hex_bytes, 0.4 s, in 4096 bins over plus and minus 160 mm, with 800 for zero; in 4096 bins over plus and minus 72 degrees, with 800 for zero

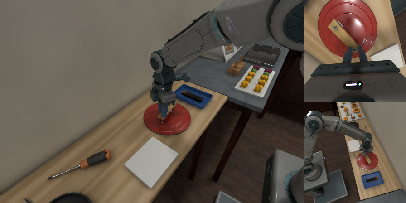R 32 444 478, 0 100 0, 37 0 -93, 21. Base. Camera 507, -1 63 78, 100 2 0

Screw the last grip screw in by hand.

8037F87FA80280224DD03800800800
